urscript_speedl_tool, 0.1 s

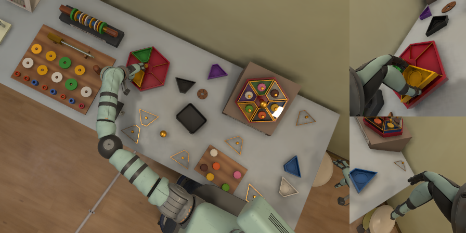R 699 1132 -62, 0 100 -1, 7 1 100, 81, tips 13 -10 103, 18 89 104, 3 90 105. L -151 1228 394, 2 100 2, -70 3 -71, 60, tips 13 -4 105, 20 -76 105, 5 -76 105. Base. Camera 1279, 2 99 16, 100 -2 0

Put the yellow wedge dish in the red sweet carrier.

speedl(in_tool([0.000, 0.000, 0.000, 0.00, 0.00, 0.00]), a=5) # right
rq_move(0) # right
set_thumb([0.000, 0.000, 0.000]) # right
set_index([0.000, 0.000, 0.000]) # right
set_middle([0.000, 0.000, 0.000]) # right
speedl(in_tool([0.010, 0.003, 0.044, 0.00, 0.00, 0.00]), a=5) # left
rq_move(112) # left
set_thumb([0.000, 0.000, 0.000]) # left
set_index([0.000, 0.000, 0.000]) # left
set_middle([0.000, 0.000, 0.000]) # left
set_base([0.000, 0.000, 0.00])
